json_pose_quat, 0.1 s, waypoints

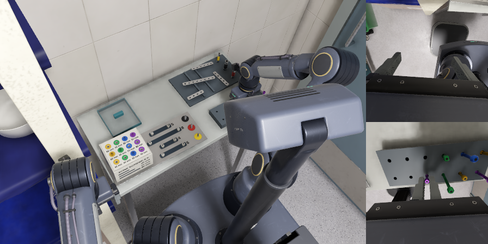R 371 -340 921, 0 0 -100, 2 -100 0, 9. L 190 312 1124, 0 0 -100, 0 -100 0, 110. Base. Camera -126 276 1944, 45 -31 -84, -52 -85 4
{"right": {"position": [0.371, -0.340, 0.921], "rotation": [0.000, 1.000, 0.011, 0.001], "gripper": 0.009}, "left": {"position": [0.190, 0.312, 1.124], "rotation": [0.000, -1.000, 0.000, 0.001], "gripper": 0.110}, "base": [0.000, 0.000, 0.000]}

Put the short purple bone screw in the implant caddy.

{"right": {"position": [0.371, -0.337, 0.954], "rotation": [0.003, 1.000, 0.011, 0.001], "gripper": 0.000}, "base": [0.001, -0.001, 0.000]}
